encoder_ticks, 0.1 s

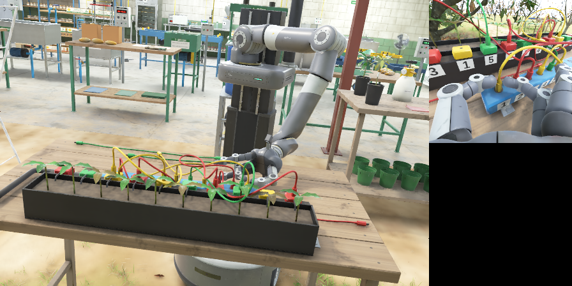R joints -68 80 -23 108 85 -70 125, 620 234 70, 97 -16 -21, -16 -99 0, 11, tips 0 -20 158, 30 114 166, 0 15 159, -30 112 167. Torso joints 875. Base. Camera 1640 534 572, -87 -36 -34, -41 91 9
1278,2955,1788,3277,3013,1255,3468,11,0,-20,158,30,114,166,0,15,159,-30,112,167,875,0,0,2048

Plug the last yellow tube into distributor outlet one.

1251,2936,1796,3316,3033,1242,3482,26,0,-26,158,30,125,157,0,23,160,-30,125,157,875,0,0,2048
